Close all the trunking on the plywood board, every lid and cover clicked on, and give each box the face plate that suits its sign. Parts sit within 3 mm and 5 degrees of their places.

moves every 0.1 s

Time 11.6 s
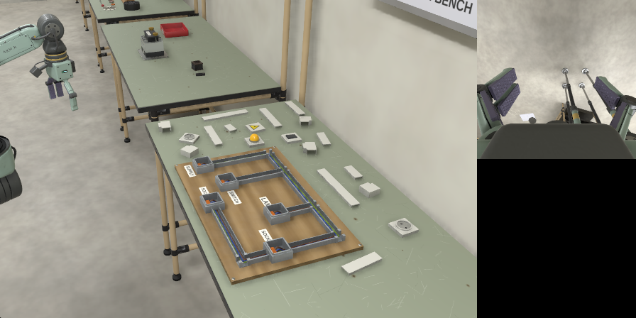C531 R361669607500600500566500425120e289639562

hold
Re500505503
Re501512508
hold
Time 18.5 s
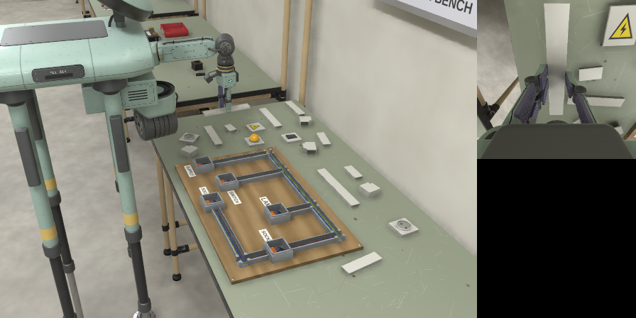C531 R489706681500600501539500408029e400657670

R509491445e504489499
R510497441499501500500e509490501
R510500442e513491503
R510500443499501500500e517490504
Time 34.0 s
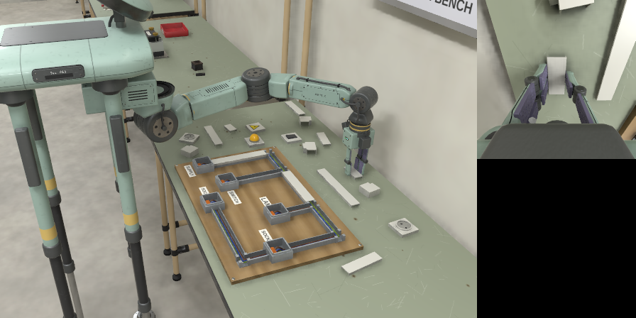C531 R594718586500600500406500466029e515662630

R500498500
R498489498500501500500
R494479494500505500500e499488499
R483472481500515500500e496482501
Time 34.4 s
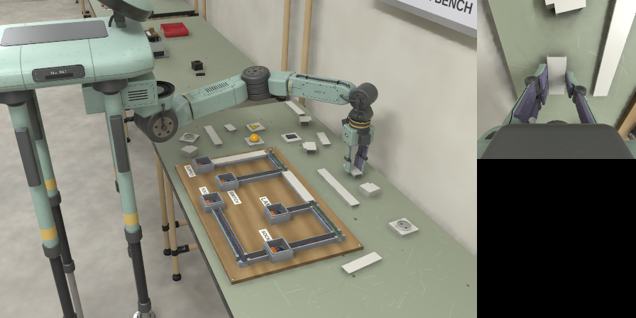C531 R593713585500600500405500469029e515660630

R471470467500526500500e495482502
R462480458500534500500e496491503
R458493454500537501500e499497500
R456500452500539501500e502499496
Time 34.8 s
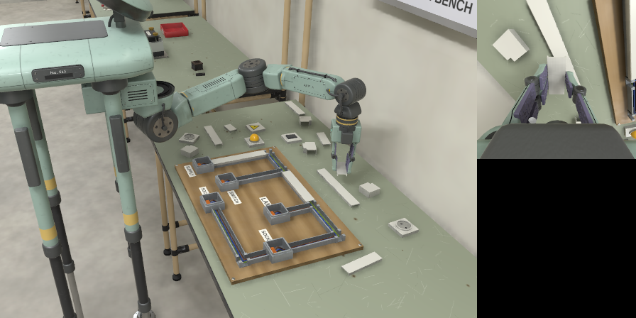C531 R578705568501600500401501515029e513655631

R456500451500539501500e504501493
R457500451499539501500e507503488
R457501451499539501500e509503483
R456501451500539501500e510502479
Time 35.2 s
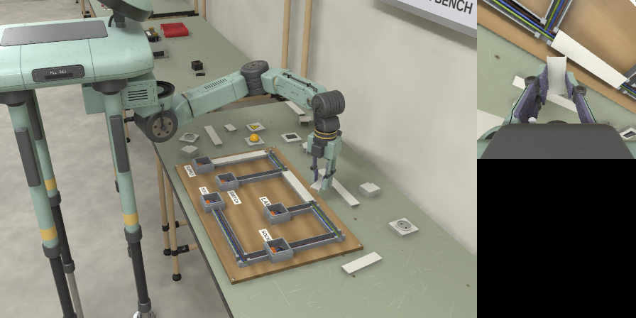C531 R558705547501600500427500568029e516655626

R457500453500538501500e511503476
R468500465500529501500e509503479
R479501477499519501500e506502485
R490503488499509501500e503504494
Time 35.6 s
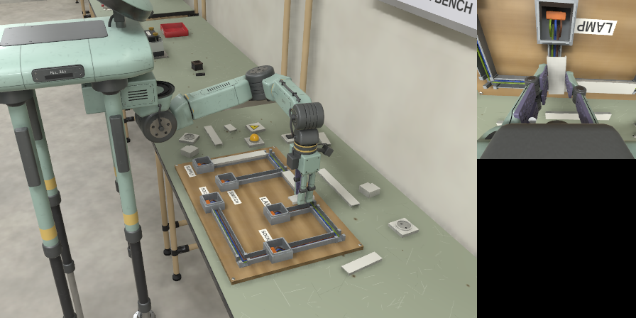C531 R544705531500600500464500593029e519656617

R497506496e501503499
Re500502501
hold
hold
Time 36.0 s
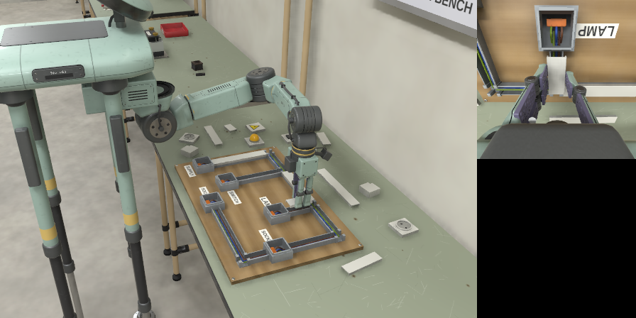C531 R543706530500600500466500594029e520657617

hold
R500506500
R499511499500499499500
R498509499
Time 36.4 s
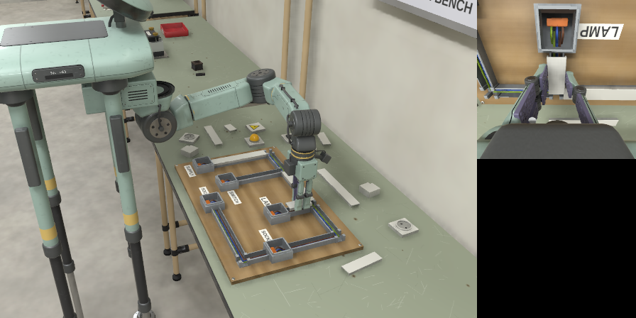C531 R543709530500600500465500594029e520658617

R497504499
R498503499
R500504500
R501506500
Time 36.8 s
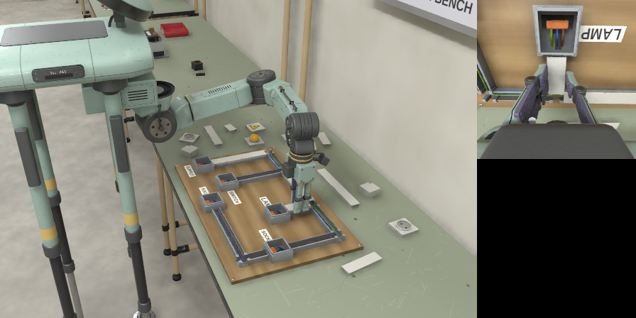C531 R542711530500600500465500594029e520659617

R500507500
R500509500
R500511500
R500515500
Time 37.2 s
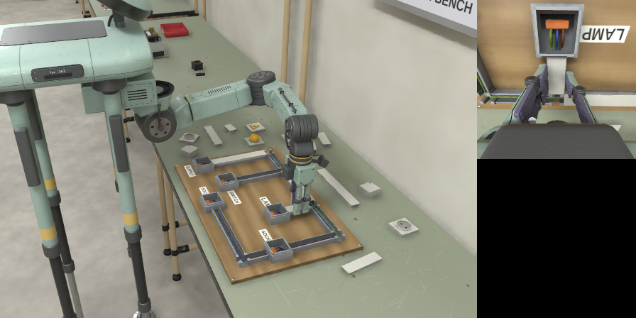C531 R542712530501600500465501594029e520660617

R501517500
hold
R501515500
R501507500
R501500500e499495500
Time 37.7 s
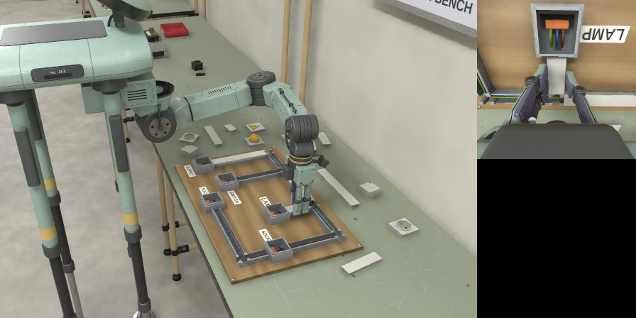C531 R542712530501600500465500594029e520661617

R501498500
hold
hold
R501498500500500500510
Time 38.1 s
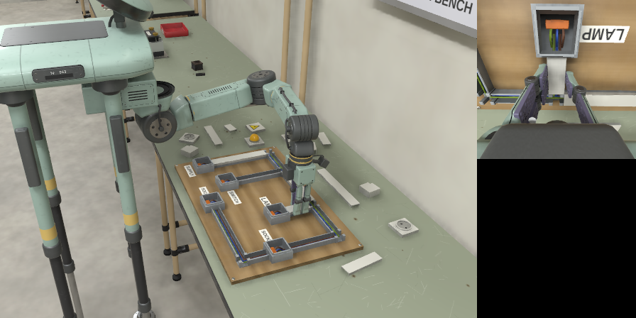C531 R542712530500600500465500594029e520659617

hold
hold
hold
hold
hold
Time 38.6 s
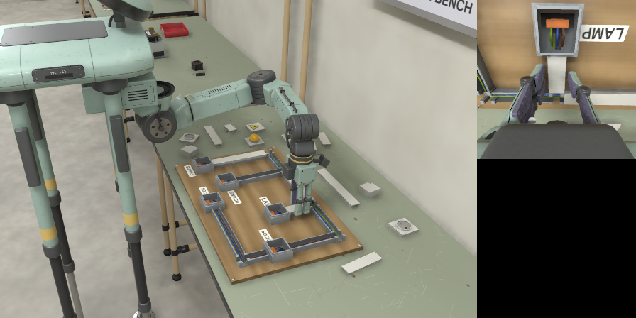C531 R542712530500600500465500594039e520659617

R500496501
R501488504500499500500
R505485517500494500500
R511489537500487500500
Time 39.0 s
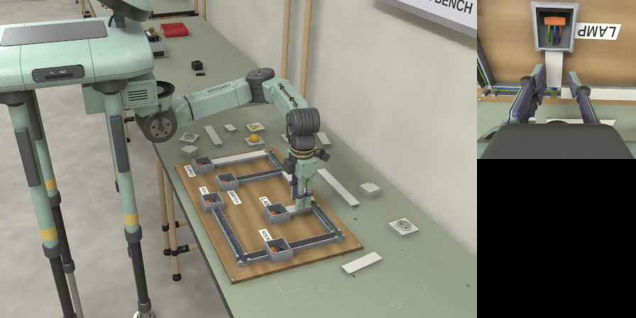C531 R543708533501600500461500592039e519658620

R516494551500483500503e483497537
R518498557500481500500e479497540
R518500558500480500500e478499538
R518500556500481501500e478501534
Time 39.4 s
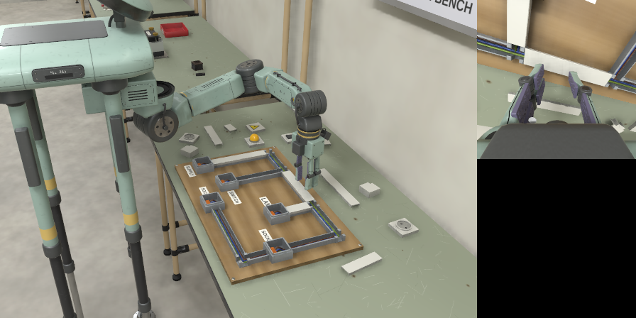C531 R551706557501600500437501578042e510657637

R518500556501481501500e478500530
R517501556501481500500e478502528
R518500557501480500500e478502526
R518500557500481500500e479500522
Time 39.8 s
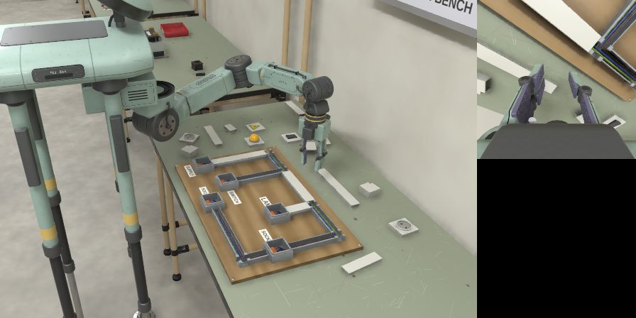C531 R559706582500600500417500556042e501658650

R517500556500481500500e481501519
R518500557501481500500e483501516
R518500557501481500500e485500513
R518500556501481500500e486500511
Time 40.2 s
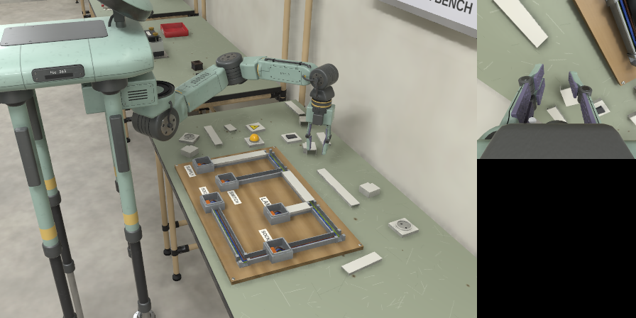C531 R567706607500600500405500530042e493658657

R518500555501481499500e490500508
R518500555501481499500e494500505
R517502555500481500500e496501503
R516506551500483500500e499503501
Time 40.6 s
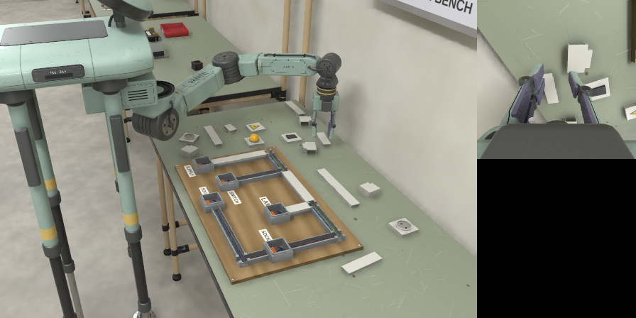C531 R575706631500600499400500501042e490659659

R513510540501487500500e501505500
R508512522501492499500e501507501
R504510508501496499500e500505501
R501505502e501501500
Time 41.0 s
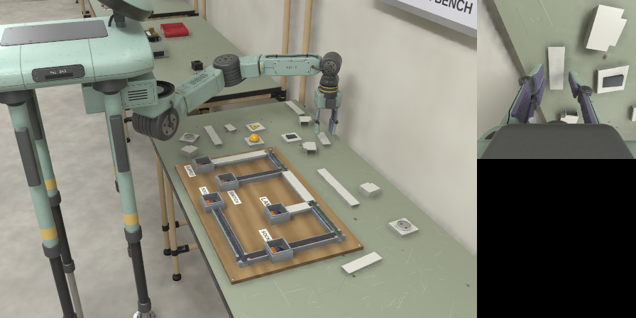C531 R579711643500600500401500486042e491661660

R500501500
hold
hold
R500508499
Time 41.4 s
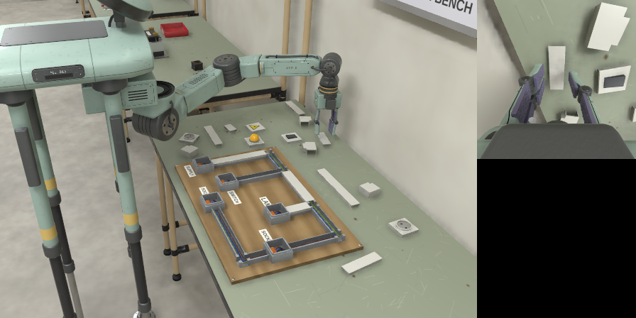C531 R579711643500600500401500487042e490661660

R500515499
R500515499
R500511499500500500495
R500506500
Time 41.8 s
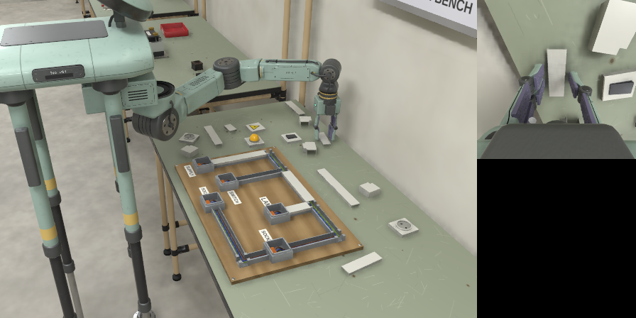C531 R579716643500600500401500487042e490664660

R500503500500500500478
R500501500
hold
hold
